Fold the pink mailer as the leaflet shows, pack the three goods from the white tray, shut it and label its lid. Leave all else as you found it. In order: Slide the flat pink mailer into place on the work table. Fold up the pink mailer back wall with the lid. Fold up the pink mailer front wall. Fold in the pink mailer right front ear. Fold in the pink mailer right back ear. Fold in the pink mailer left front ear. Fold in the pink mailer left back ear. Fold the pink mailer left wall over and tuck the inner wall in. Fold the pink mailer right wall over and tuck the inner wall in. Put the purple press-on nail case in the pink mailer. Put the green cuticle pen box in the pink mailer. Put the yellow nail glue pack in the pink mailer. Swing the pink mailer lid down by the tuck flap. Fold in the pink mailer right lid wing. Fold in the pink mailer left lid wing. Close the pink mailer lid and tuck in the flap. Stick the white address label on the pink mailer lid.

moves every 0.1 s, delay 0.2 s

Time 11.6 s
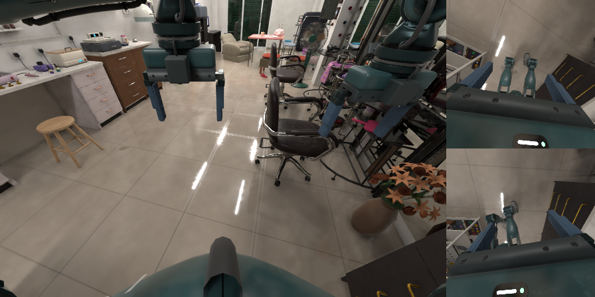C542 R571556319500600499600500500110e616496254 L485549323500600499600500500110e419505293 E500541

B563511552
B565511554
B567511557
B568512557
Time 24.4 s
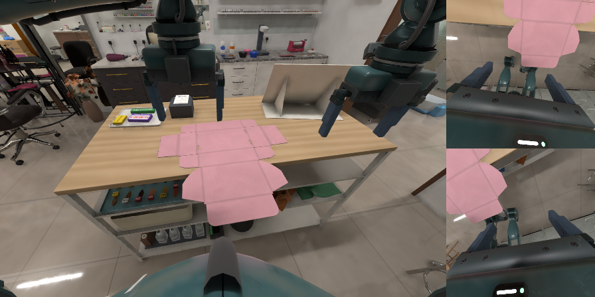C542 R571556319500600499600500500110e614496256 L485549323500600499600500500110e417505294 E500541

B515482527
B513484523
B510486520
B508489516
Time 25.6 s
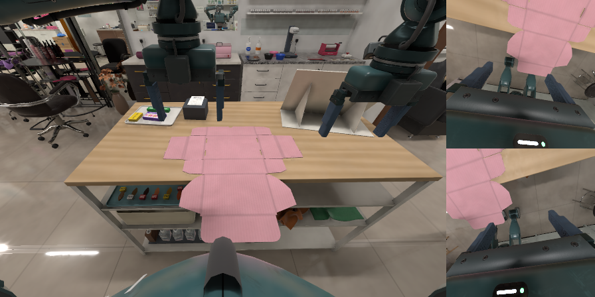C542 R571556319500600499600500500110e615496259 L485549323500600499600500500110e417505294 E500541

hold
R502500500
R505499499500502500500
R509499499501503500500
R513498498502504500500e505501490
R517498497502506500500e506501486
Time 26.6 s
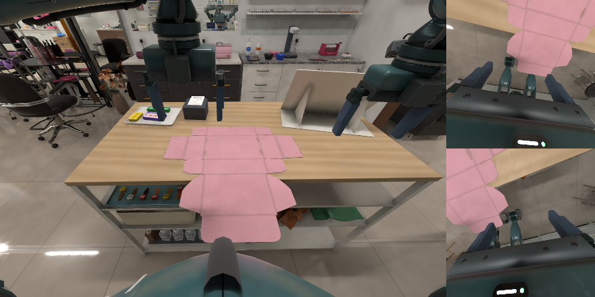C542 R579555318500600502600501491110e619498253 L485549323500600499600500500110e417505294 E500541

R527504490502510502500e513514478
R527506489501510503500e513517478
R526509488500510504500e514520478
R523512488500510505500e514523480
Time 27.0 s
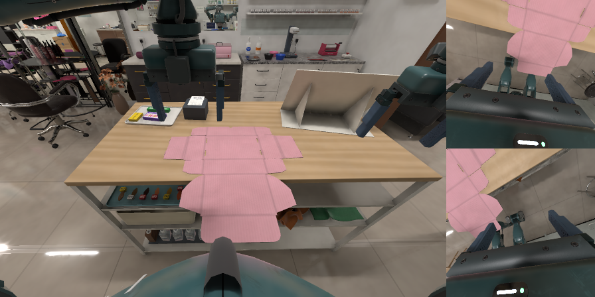C542 R591556314497600505597505477110e625503243 L485549323500600499600500500110e417505294 E500541

R518515488500509506500e513526482
R514518490500507506500e512528485
R508520491499506506500e511529489
R503522493499504507500e510532494
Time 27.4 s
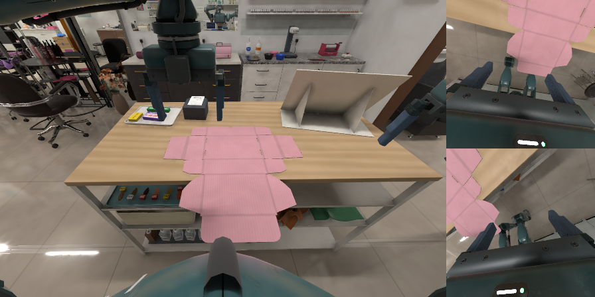C542 R601561309489599507592513463110e631513234 L485549323500600499600500500110e417505294 E500541

R497524496499503507500e509535499
R491524499498501507500e507533505
R486523501498499506500e506533509
R480521503498497505500e505533514
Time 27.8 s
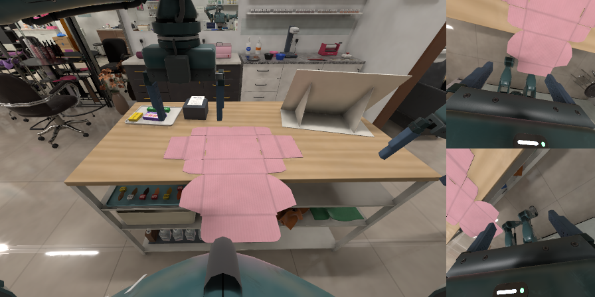C542 R602571306479598507587522456110e635528231 L485549323500600499600500500110e417505294 E500541

R476518506498495504500e502528519
R474517507498494503500e500526523
R472514508499493502500e498520525 Le500499499
R471510508500492500500e496516528
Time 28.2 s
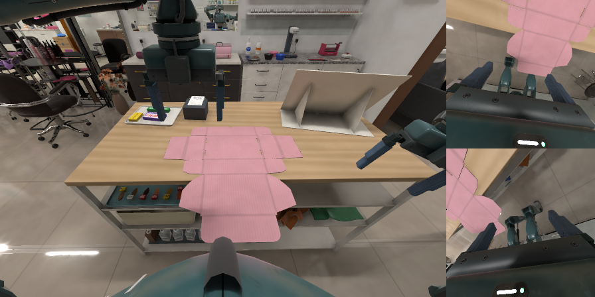C542 R594580307471596503587528459110e637542237 L485549323500600499600500500110e417505294 E500541

R469507509500490498500e495511532
R470506508500490497500e493506532
R473504507501491496500e493502528
R476502506501491495500e492497528
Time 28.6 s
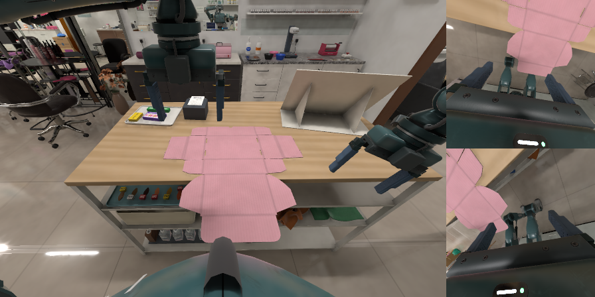C542 R581585311471596498591527470110e636549249 L485549323500600499600500500110e417505294 E500541

R479500505501491494500e491494527
R482499505502492493500e492493523
R485499504502493493500e492491521
R487499503502494493500e492489519
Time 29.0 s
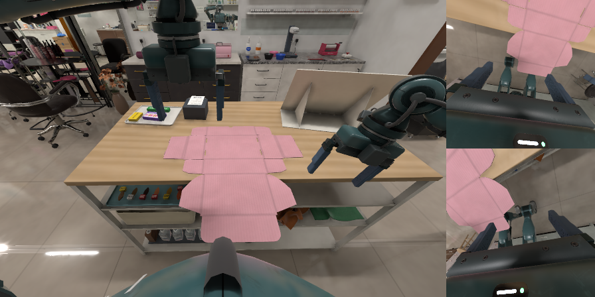C542 R570586314479598495597520484110e632548262 L485549323500600499600500500110e417505294 E500541

R489498503502495493500e492491518
R491498503502495494500e492490514 Le499499500
R494499503502496494500e494491511
R496498502502497495500e494492509
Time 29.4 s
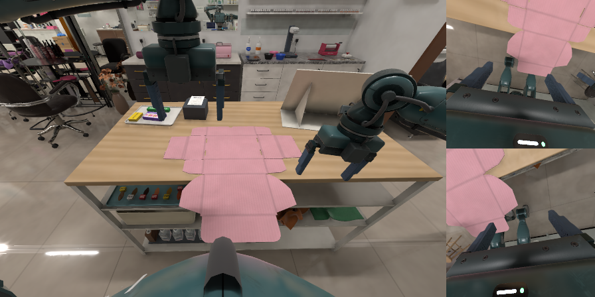C542 R565585315490600497599509494110e628544271 L485549323500600499600500500110e417505294 E500541

R497498502501497496500e495492507
R498499501501498497500
R499499501
hold
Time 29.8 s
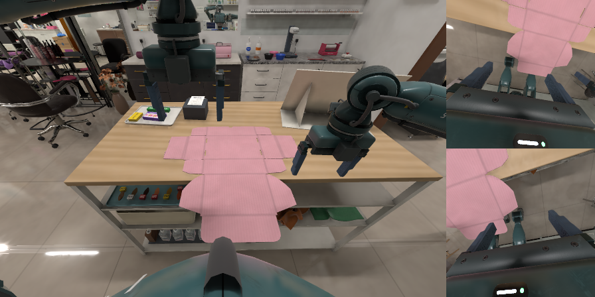C542 R563584316498600499600502500110e625540275 L485549323500600499600500500110e417505294 E500541

hold
R494503513503499500491 L500512507500500500488
R488507527506498500478 L499525514500500500471
R483511537508497500500e486501520 L499536520
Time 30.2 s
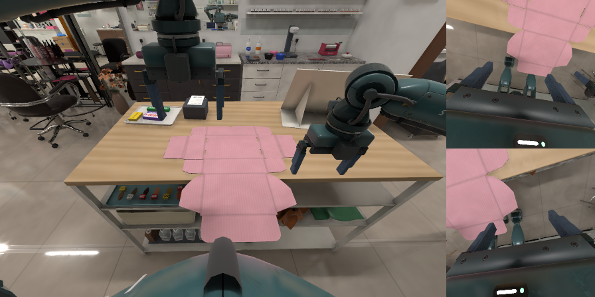C542 R562584316500600500600500500110e625539276 L485549323500600499600500500110e417504294 E500541

R481512543510497501475e484502521 L499540523500500500463
R479512546511497501500e480503523 L499543524
R479513547511497501479 L499544524501500500463
R480512546511497502500 L499542524
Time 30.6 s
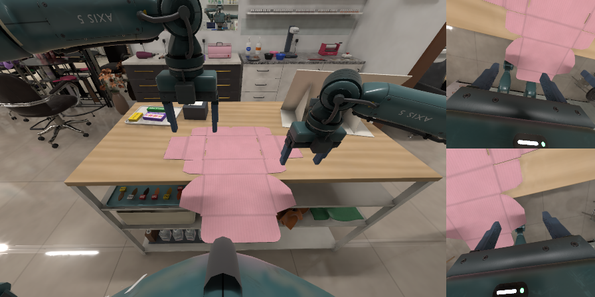C542 R556589331499599511600501504083e619541284 L485564331500600499600500500082e418512299 E500541

R479512546511497502482 L500542524501500500463
R479511546511497501500 L500542524e509521511
R479512547511496501483 L499543524500500500464e509520509
R479512547511496501500 L499543524
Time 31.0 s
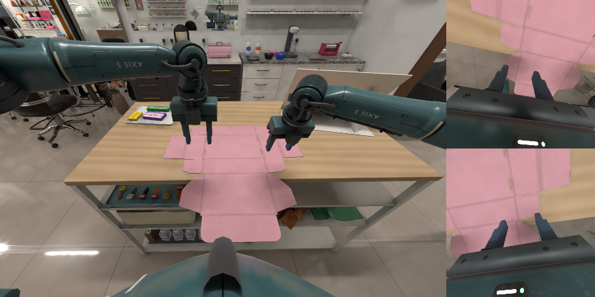C542 R546593352496596527600502509053e610543293 L484582341500600500600500500046e421521304 E500541

R480512546511497501482 L499542523501500500472
R479511546511497501500 L499538519
R480511545511497501482 L500532513
R480511546511497501500 L500526507
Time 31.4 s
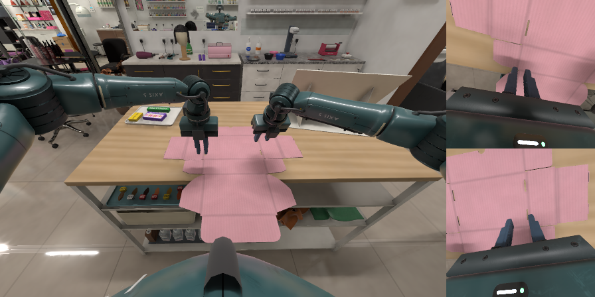C542 R537599372493591541599501514028e598547301 L484602352500600499600500500010e426532308 E500541

R480512545511497501486 L500521502
R482514540510497501500 L500516501
R486517531508498501500 L500512500
R492518519505499501500 L500507500
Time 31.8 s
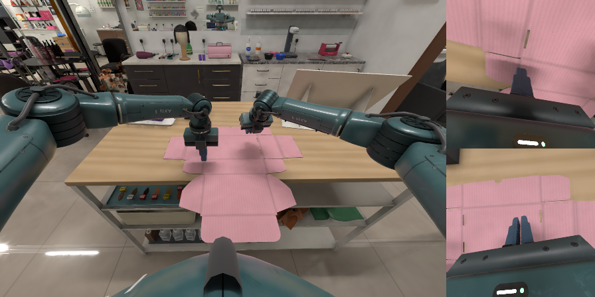C542 R528605392490583554598500519001e584552307 L484614355500600500600500500000e429540309 E500541

R497518507
R499516502
R500513500
R500507500501500500500
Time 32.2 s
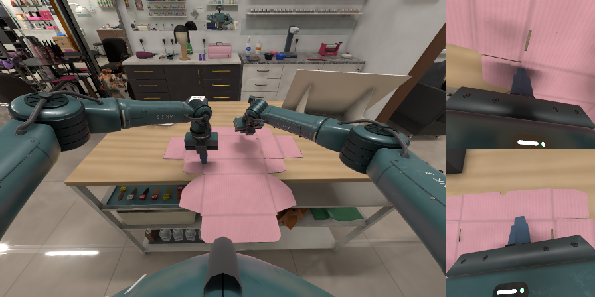C542 R524612401488579560598499521000e575557309 L484618356500600500600500500000e429542309 E500541

hold
hold
L500502500
L500505500
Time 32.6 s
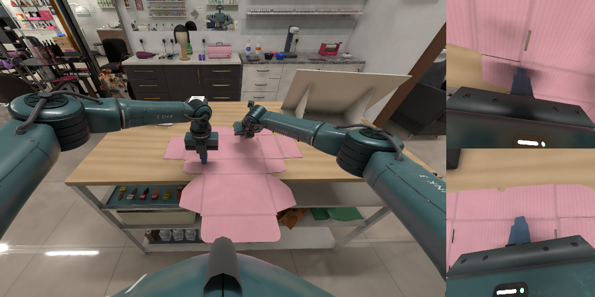C542 R523616401488578561598499521000e575559309 L484617356500600500600500500000e429541309 E500541

hold
L500502500
hold
hold
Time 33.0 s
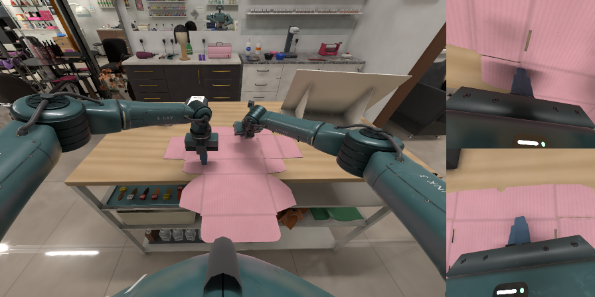C542 R523616401488578561598499521000e575559309 L484619356500600500600500500000e429542310 E500541

R500503501
R500506500
R500505500
hold
hold
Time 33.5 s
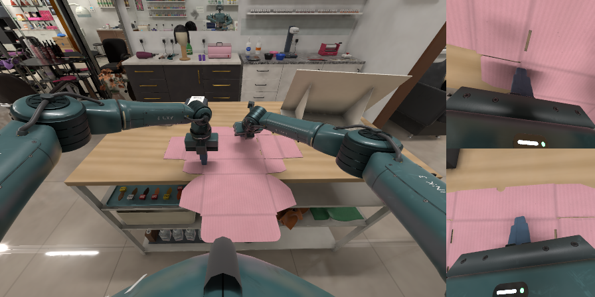C542 R524617401488578561598499521000e575559309 L484619356500600500600500500000e429542310 E500541

R506504496496501500500 L498503503
R512504491493501499500 L496504506
R517504486491502498500 L493504510
R520505483488503497500 L492504513
R521505480486503497500 L492504514
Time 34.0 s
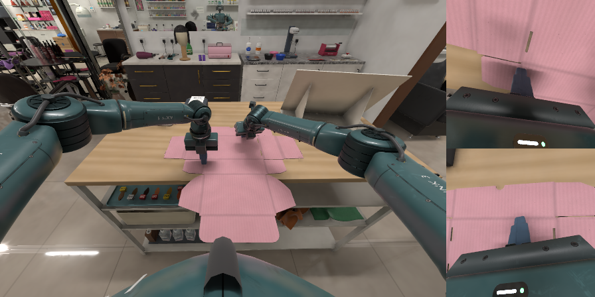C541 R526617400488581558598500520000e576559309 L484619357500600500600500500000e429543310 E500541

R521505478486503497500 L493504515
R519505477485503497500 L495503516
R517505477485503498500 L495503516
R515505476484503498500 L496503516503502500500
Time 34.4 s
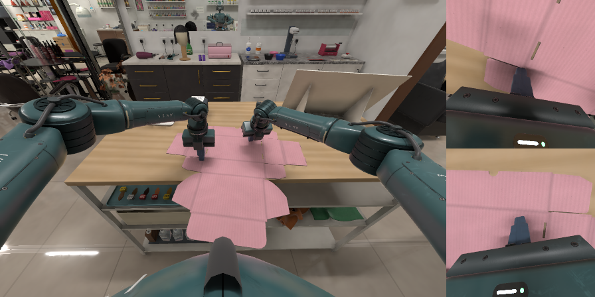C541 R534617392493590543599500516000e581556308 L481619362500600499600500500000e431544310 E500541

R514505475484504498500 L498503514505505500500
R510505478486504498500 L499503512505505500500
R507504483489504498500 L500503509504504500500
R504504490494503499500 L500503505503503500500
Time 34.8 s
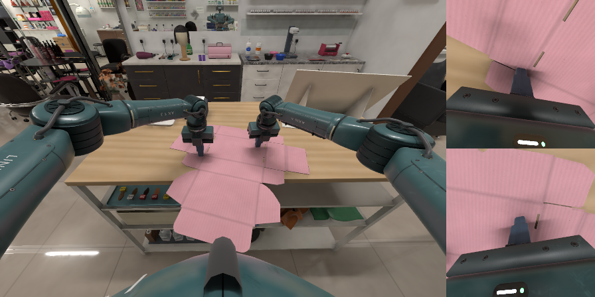C541 R540617382497597523599500512000e583555307 L480619368500600503600500497000e433545311 E500541

R502504496
hold
hold
R499489501500500500500 L500490499500499501500
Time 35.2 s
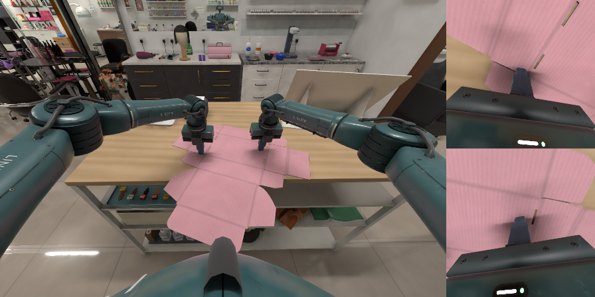C541 R542618377499599514600500507000e584554307 L480619370501600507600500492000e433545311 E500541

R495477505503499500500 L502478495499499501500
R484477515510497501500 L510478479498498500500
R475488523515494502500 L516489463497496500500e489485497
R472496527517494503500 L516500459496495500500e491487497
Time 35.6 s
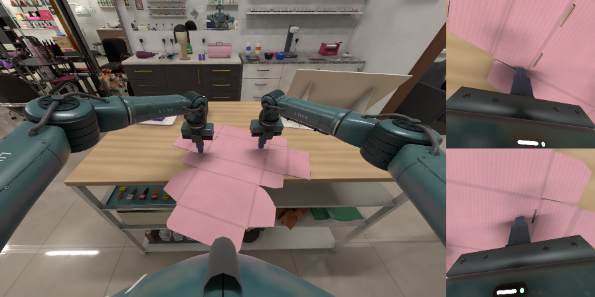C542 R541613378499599516600500508000e584552307 L480614369500600506600501493000e432542310 E500541

R472499528518494503500 L515506462496496500500e494494498
R472500527518494503500 L510512476497498500500
R473502525517494502500 L504517491498499500500
R480510518513495502500 L501518497
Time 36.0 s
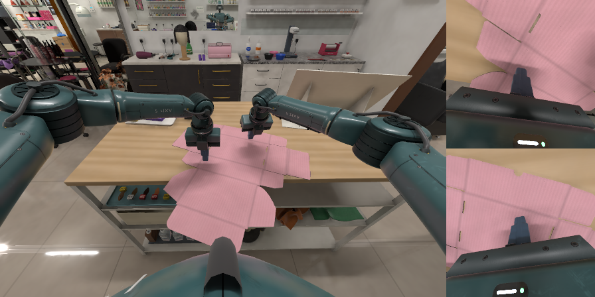C542 R529610389493592539599501517000e579552308 L487612353500600502600500499000e429537309 E500541

R490518510507498501500 L500514499
R497518504 L501507500
R499514501
R500509501
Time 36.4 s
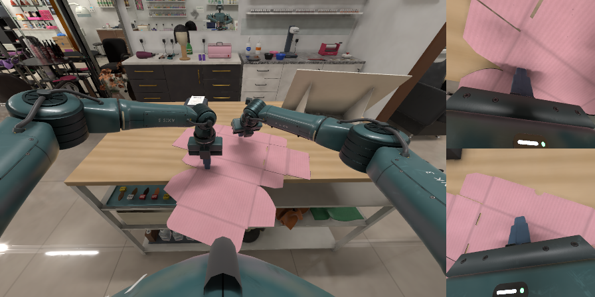C542 R521614397488583554597499523000e575557309 L487618350499600500600501500000e429540310 E500541

R500504500
hold
hold
R508504497497501500500 L498504504
R515504493494502499500 L495504508
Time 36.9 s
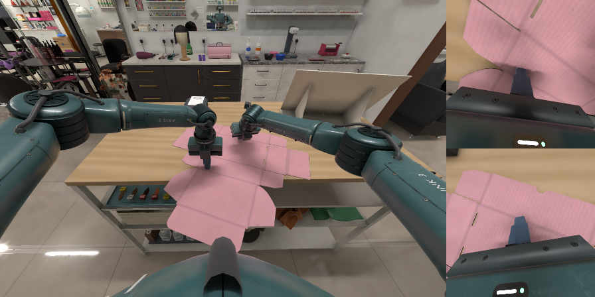C541 R520617397488582555597499523000e574558309 L488618350499600500600501500000e429541310 E500541

R523504488491503498500 L492504513
R526505485489504497500 L490504516
R528505482487504497500 L490504518
R527505480486504497500 L492504519
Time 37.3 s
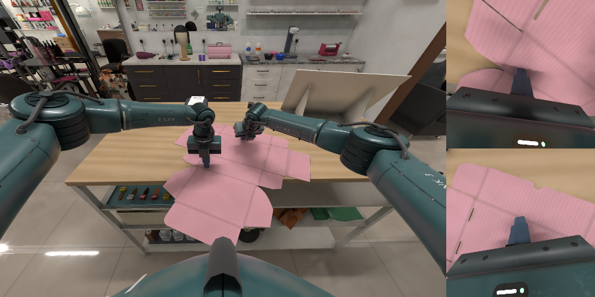C541 R525617394489586550598500521000e577557309 L486618353500600499600500500000e429541310 E500541

R525505478485504497500 L494504520
R523505476484504497500 L495504520
R519505474483506498500 L496503520503501500500
R515505472482508498500 L496503520504503500500
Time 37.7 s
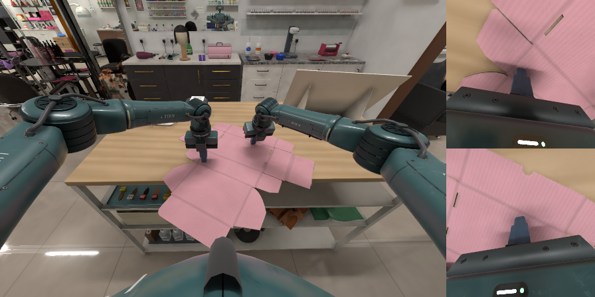C541 R536617386495594534599500515000e582555308 L483619360500600499600500500000e432543310 E500541

R510505470481508498500 L497503518505505500500
R507505469483508499500 L498503516506507500500
R504504470489505499500 L499503515507508500500
R502504473 L500503514508508500500
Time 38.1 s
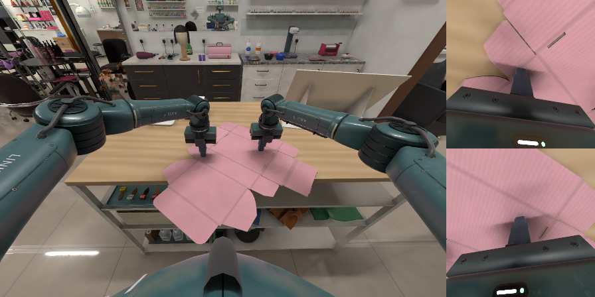C541 R542618375500599510600500505000e584554307 L482619368501600503600500496000e435545311 E500541

R500504475498500500500 L501503514509508499500
R499504475 L502503516509508499500
R496504475 L503503516508507499500
R493504473 L504503518509507498500
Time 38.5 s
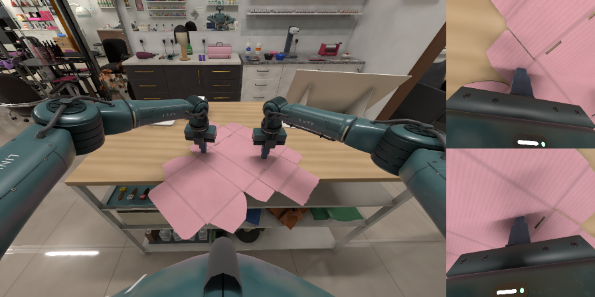C541 R543618363500600501600500501000e590554305 L482618373503599514599500484000e434545311 E500541

R491504472 L508502522513505497500
R490504474 L512502526516503496500
R491504479 L517502526516502496500
R492504484 L521502524515502496500
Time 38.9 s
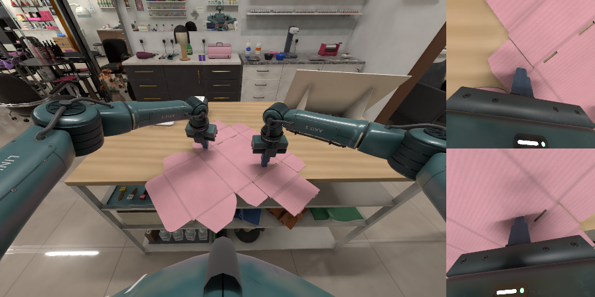C541 R540618352500600501600500501000e596554302 L484618381507596528597500475000e434545311 E500541

R495504491 L524502521514503496500
L525502517513504496500
L524502512510504496500
L520502508507503497500
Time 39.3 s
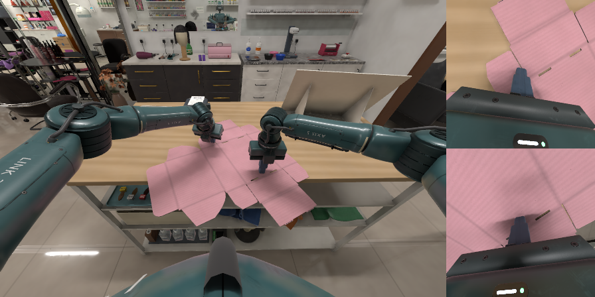C541 R537618346500600501600500501000e598555301 L492618391514587548596501471000e437547311 E500541

L512502505
L505502502501500499500
hold
hold
